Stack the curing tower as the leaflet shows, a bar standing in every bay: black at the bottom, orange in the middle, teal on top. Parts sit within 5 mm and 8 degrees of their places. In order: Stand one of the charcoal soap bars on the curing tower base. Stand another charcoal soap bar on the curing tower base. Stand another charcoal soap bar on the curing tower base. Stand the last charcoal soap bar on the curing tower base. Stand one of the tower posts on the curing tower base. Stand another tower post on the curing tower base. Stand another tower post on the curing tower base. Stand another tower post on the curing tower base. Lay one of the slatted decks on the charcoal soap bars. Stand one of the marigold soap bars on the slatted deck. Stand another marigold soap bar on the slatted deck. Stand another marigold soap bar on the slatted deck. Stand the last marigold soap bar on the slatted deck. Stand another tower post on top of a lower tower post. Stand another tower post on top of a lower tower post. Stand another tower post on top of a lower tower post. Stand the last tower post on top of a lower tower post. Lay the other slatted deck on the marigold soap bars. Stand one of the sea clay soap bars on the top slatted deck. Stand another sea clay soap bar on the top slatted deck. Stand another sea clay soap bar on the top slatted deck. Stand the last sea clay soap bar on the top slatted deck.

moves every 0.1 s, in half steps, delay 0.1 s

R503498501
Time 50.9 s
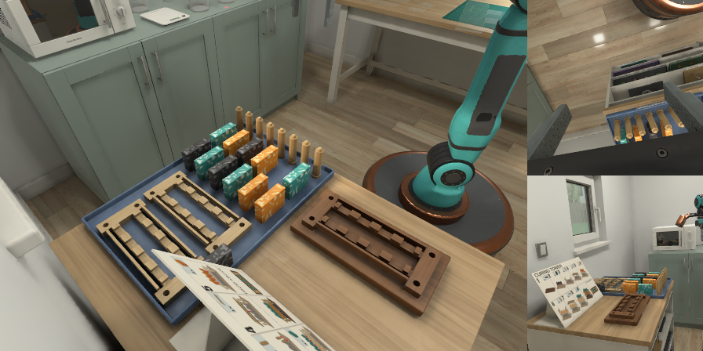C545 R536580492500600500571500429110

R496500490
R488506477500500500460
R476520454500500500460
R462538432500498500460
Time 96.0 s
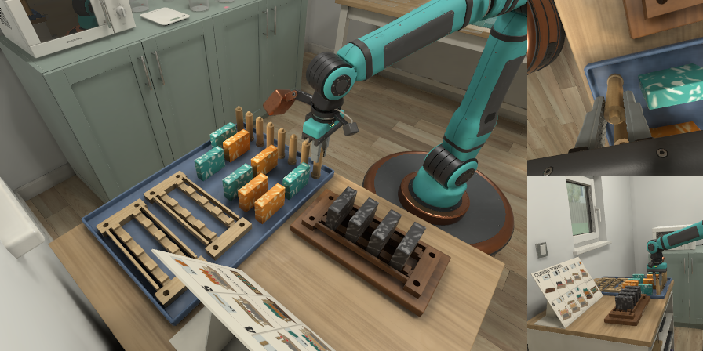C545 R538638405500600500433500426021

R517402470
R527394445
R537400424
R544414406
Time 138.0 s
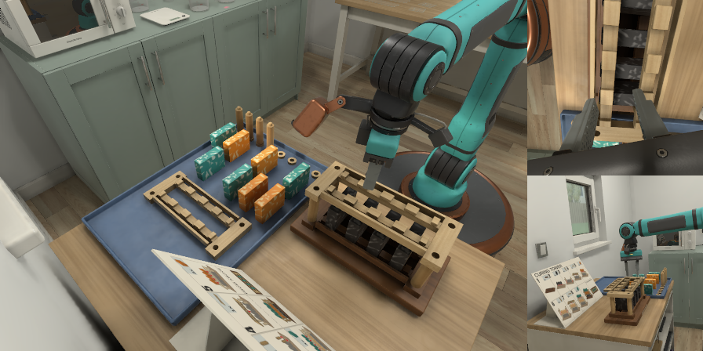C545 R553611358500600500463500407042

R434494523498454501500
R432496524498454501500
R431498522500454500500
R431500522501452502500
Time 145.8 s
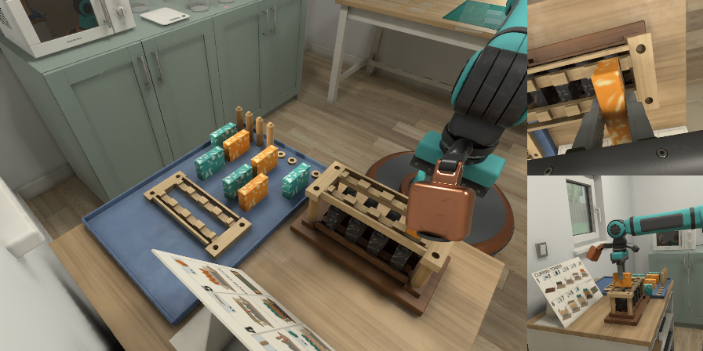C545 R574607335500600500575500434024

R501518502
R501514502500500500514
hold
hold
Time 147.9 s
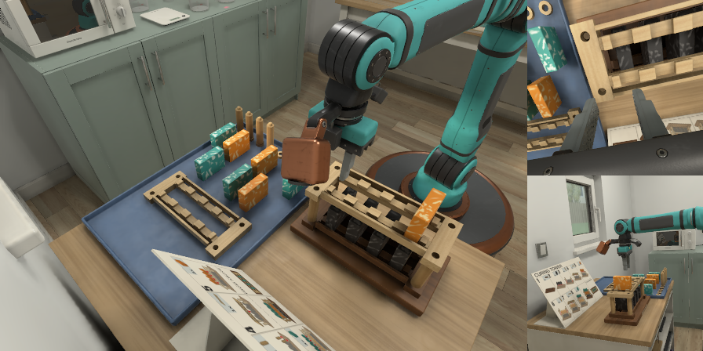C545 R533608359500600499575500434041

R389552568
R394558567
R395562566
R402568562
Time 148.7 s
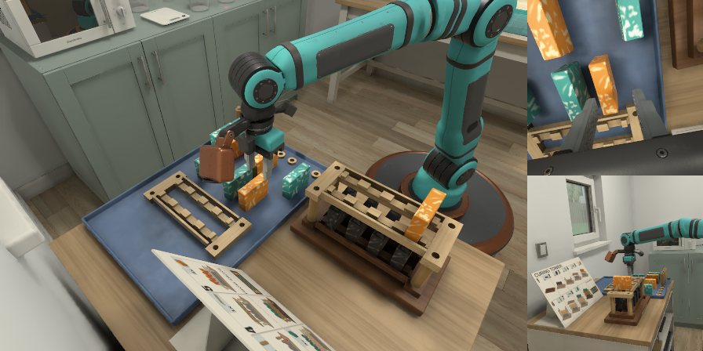C545 R497629381501600499575499433041

R495514503501500502500
hold
hold
hold
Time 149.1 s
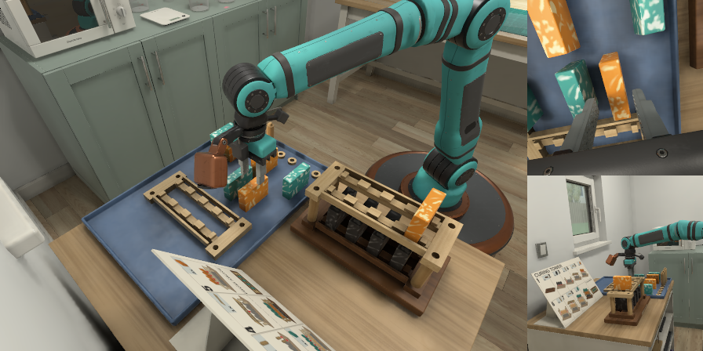C545 R494634382500600500575500433041

hold
hold
R504496500
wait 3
R503512498
R503528498
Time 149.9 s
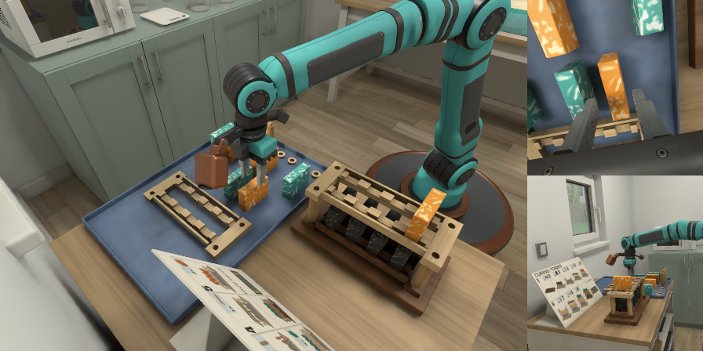C545 R495634382500600500575500433041

R503548498
R502556499
R503548501
R503536501
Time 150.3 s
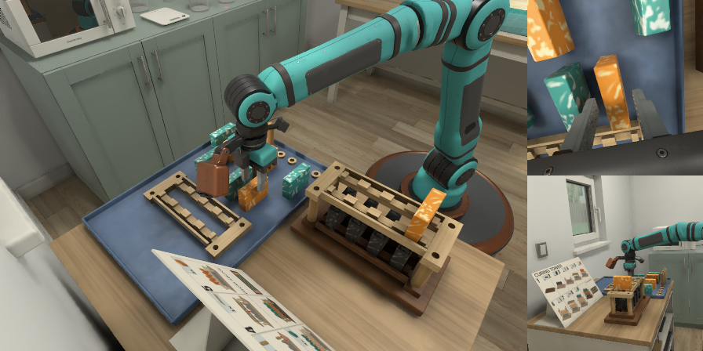C545 R495641382500600500575500433041

R503518501
hold
hold
R502496499500500500460
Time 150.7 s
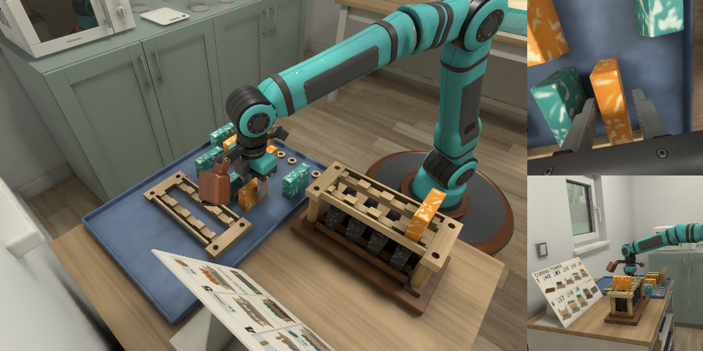C545 R495646382500600500575500433041

R502496499500500500460
R503496501500500500466
R503498501
R503494501
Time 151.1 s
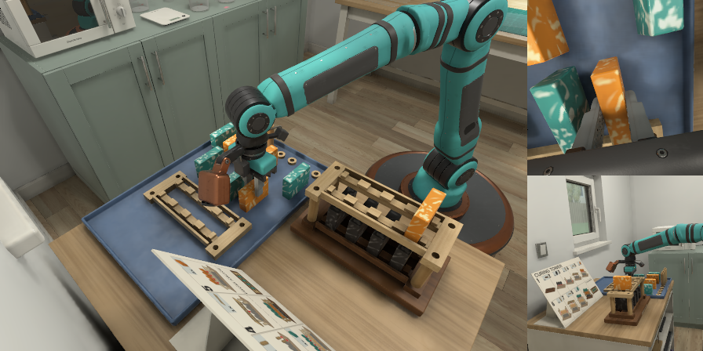C545 R495646382500600500575500433024

R503478501
R504454500
R511418495
R520390490
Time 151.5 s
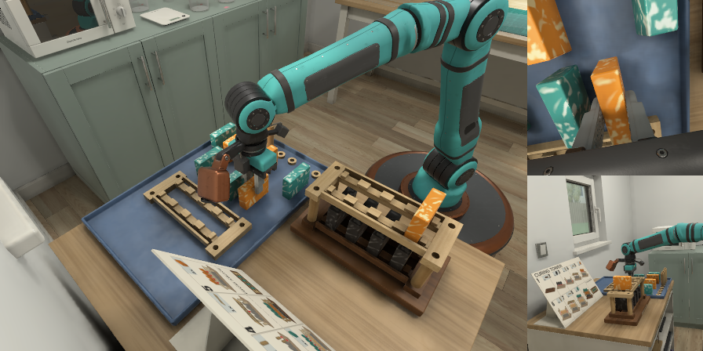C545 R495642382500600500575500433024

R538376481
R556376472
R576388459
R589400450
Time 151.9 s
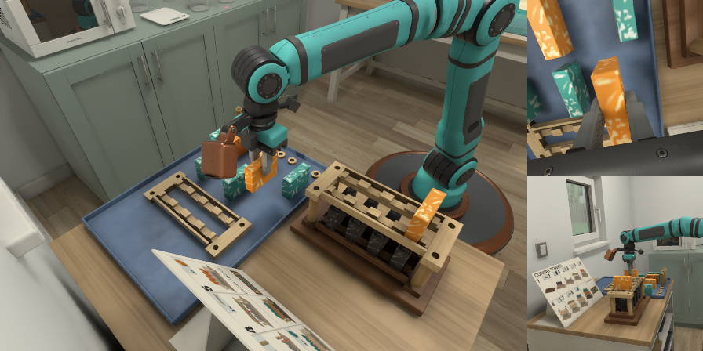C545 R501622378500600500575500433024

R602414445
R609428440500498500500
R615440439
R617450435
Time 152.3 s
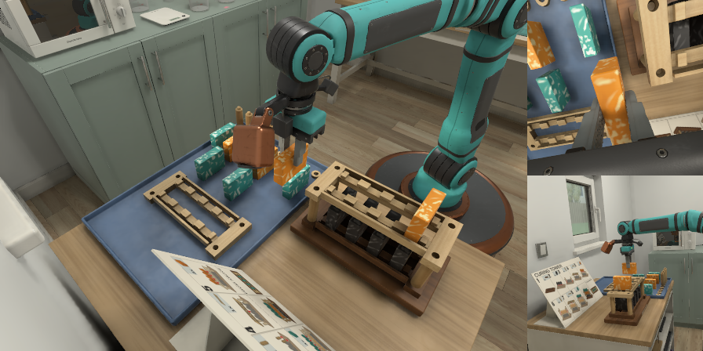C545 R518608369500600500575500434024

R622462435
R624470433
R624478433
R624486433
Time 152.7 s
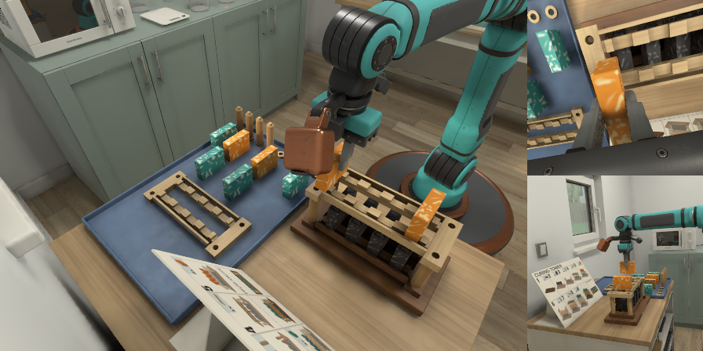C545 R538602358500600500575501434024

R624498433
R616508436
R592518451
R564524467
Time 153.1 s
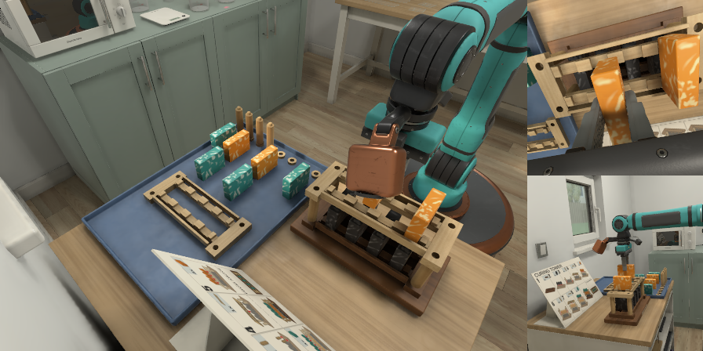C545 R559602346499600500575501434024

R534520483
hold
hold
hold
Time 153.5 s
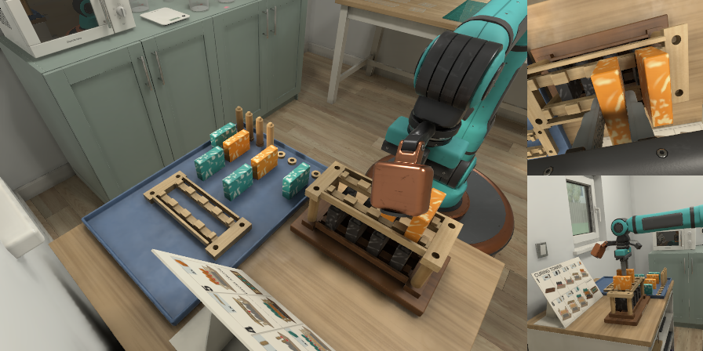C545 R565605343500600500575500434024

hold
hold
R499498503
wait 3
R499506503
R498514501
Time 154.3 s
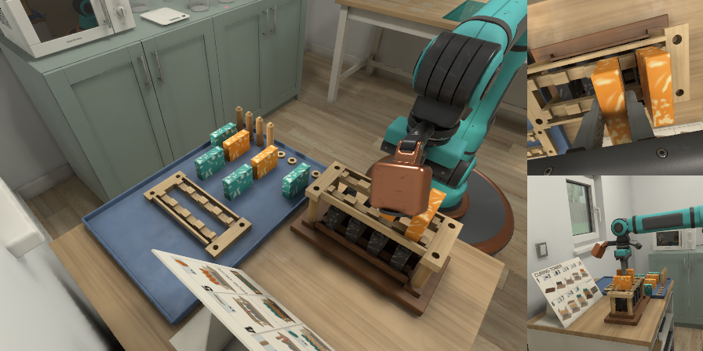C545 R565605343500600500575500434024

R498522501
R500522500
R501518502
R501512502500498500514
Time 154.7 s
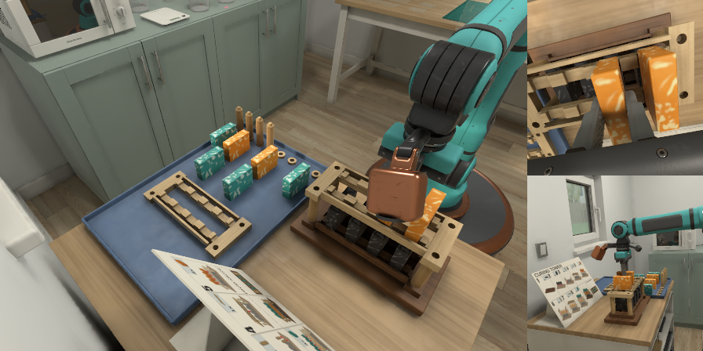C545 R564609343500600500575500434024

R501506502
hold
hold
hold
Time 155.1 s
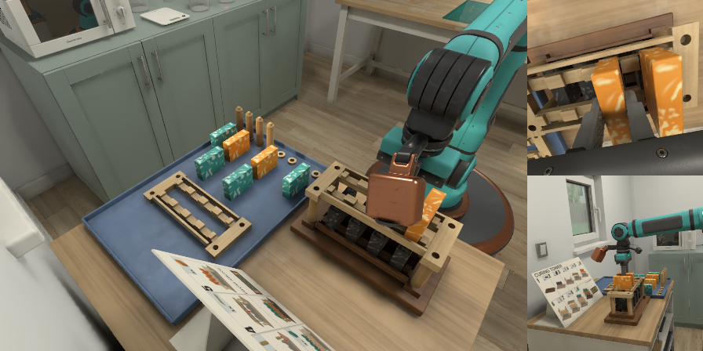C545 R564611343500600500576500435024

hold
hold
hold
R501494502
R501478502
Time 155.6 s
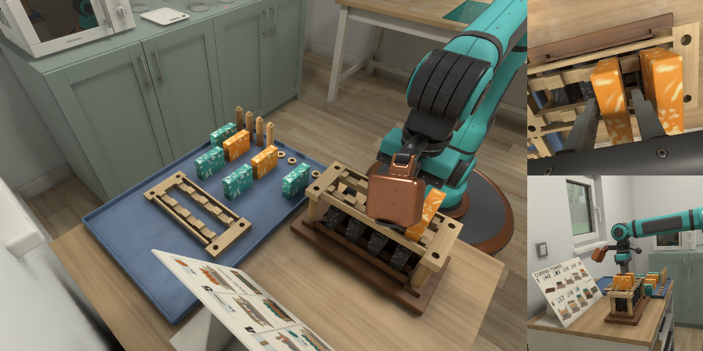C545 R564611343500600500576500435038

R502458503
R496438509
R487432520500502500503
R461446544
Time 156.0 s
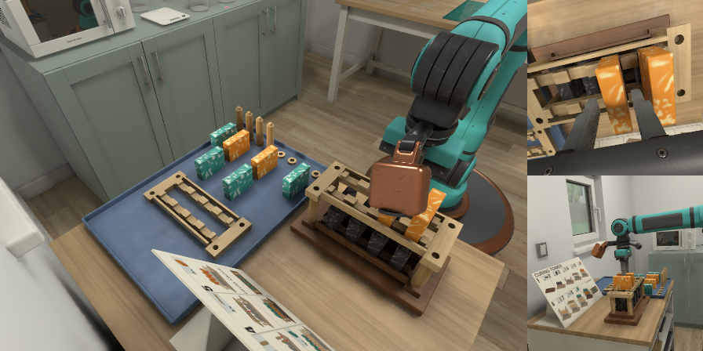C545 R564604344500600500576500435038

R439470567
R419494589
R412512601
R409524603
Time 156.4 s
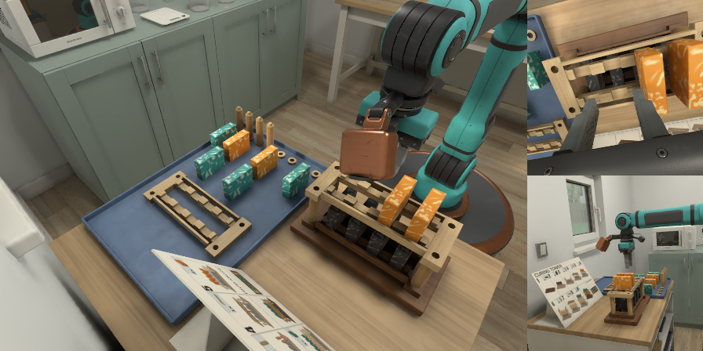C545 R553599355500600500575500434041

R409530603
R408536601
R411538602
R411544599
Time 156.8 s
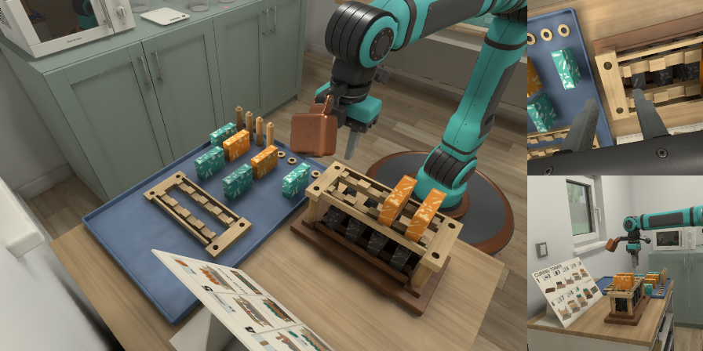C545 R537605372501600500575499434041

R411546599
R413550598
R415554597
R415558594
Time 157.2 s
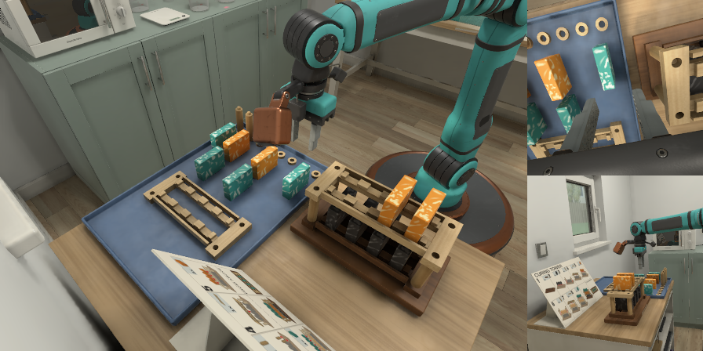C545 R522613389501600500575499434041

R417562593
R421568588501502502500
R430574580
R449568558
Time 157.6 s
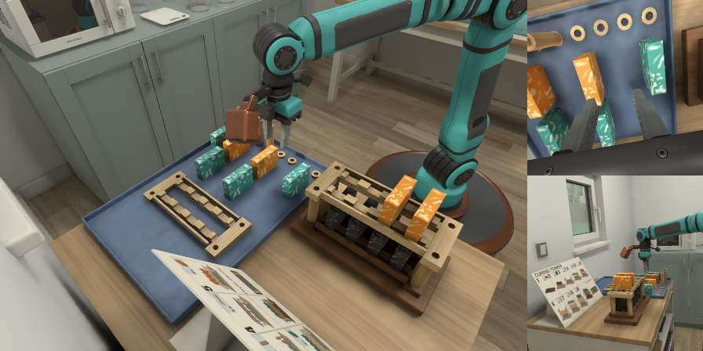C545 R507624405501600500575499434041

R469558536
R487534517
hold
hold
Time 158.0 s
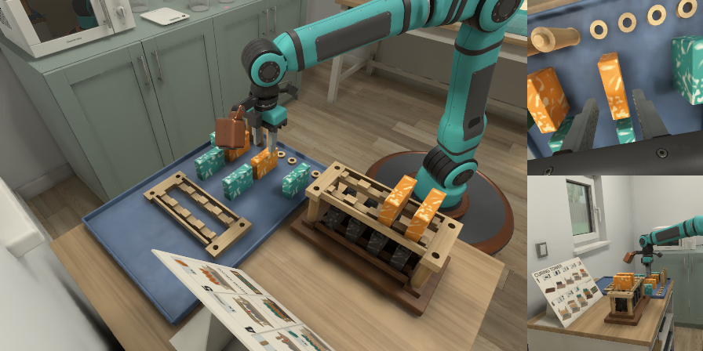C545 R502634411500600500574500433041

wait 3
R503498498
hold
R503496498
R503496498
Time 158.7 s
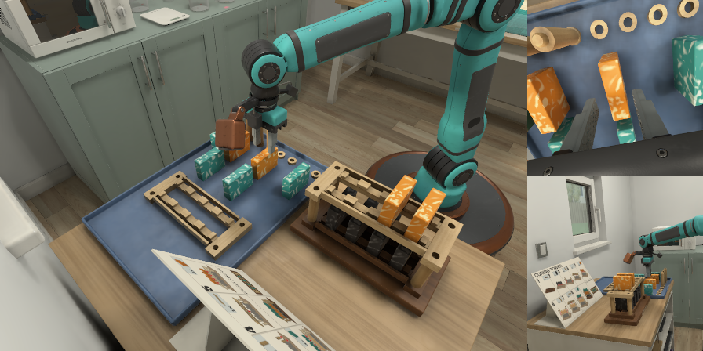C545 R502634411500600500574500433041

hold
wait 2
R503512501
R503528501
R503548501
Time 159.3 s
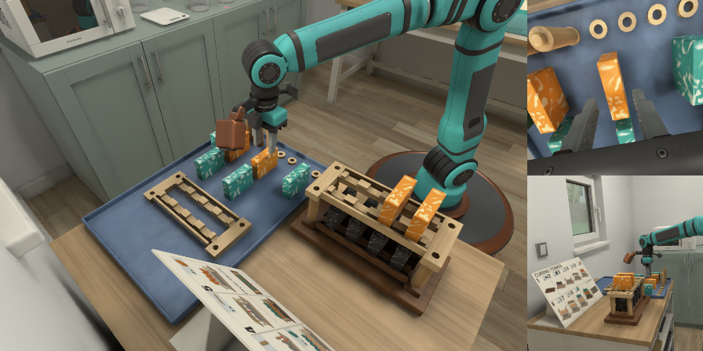C545 R502634411500600500574500433041

R503556501
R503548501
R503534501
R503516501
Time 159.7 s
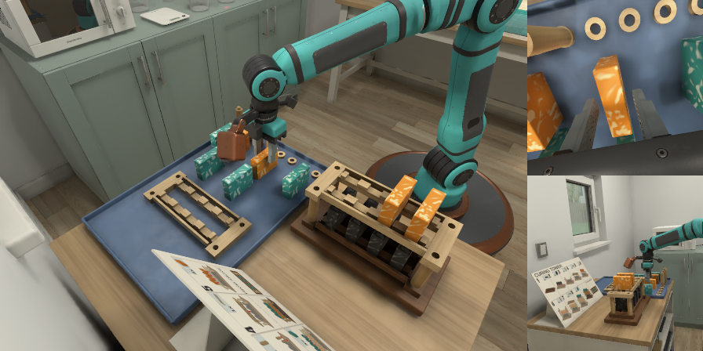C545 R502643411500600500574500433041

R502506499
hold
R502498499500500500460
R503496501500500500460
